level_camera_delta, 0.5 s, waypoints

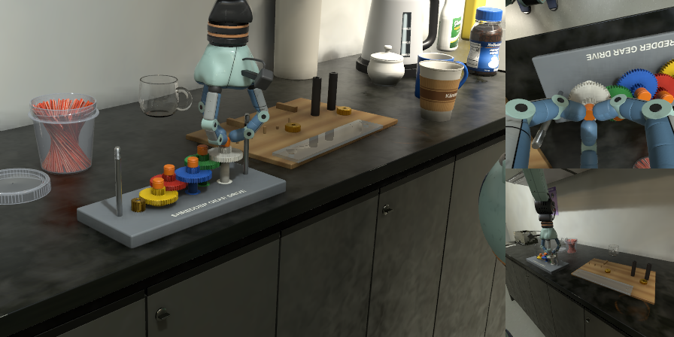R -31 364 1112, -1 100 0, -99 -1 -11, 10, tips 0 -13 131, 11 6 132, -12 6 132. Base. Camera 447, 1 34 94, 100 -3 0

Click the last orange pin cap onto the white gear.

R500520500500500500490t500516488i478488479m522488479 B500500500
